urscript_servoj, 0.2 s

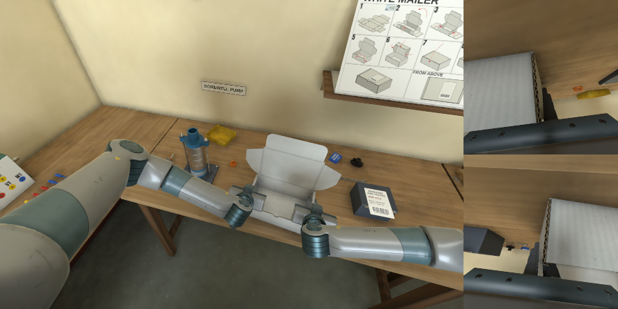R joints 54 39 -104 115 -9 -89 111, 604 -227 44, 83 -20 -53, 23 97 0, 9. L joints 67 17 -117 99 -2 -69 109, 656 -8 28, 81 -19 -56, 23 97 0, 9. Torso joints 781. Base. Camera 128 11 729, 70 10 -70, 15 -99 0
servoj([0.9510, 0.6852, -1.8208, 2.0144, -0.1654, -1.5557, 1.9333]) # right
rq_move(237) # right
servoj([1.1699, 0.2943, -2.0431, 1.7358, -0.0303, -1.2087, 1.9052]) # left
rq_move(237) # left
set_torso([0.781])
set_base([0.000, 0.000, 0.0000])

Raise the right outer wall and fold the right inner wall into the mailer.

servoj([0.9243, 0.6664, -1.8265, 1.9570, -0.1876, -1.5238, 1.9531]) # right
rq_move(242) # right
servoj([1.1351, 0.2872, -2.0512, 1.7003, -0.1031, -1.2140, 1.9398]) # left
rq_move(242) # left
set_torso([0.778])
set_base([0.000, 0.000, 0.0004])
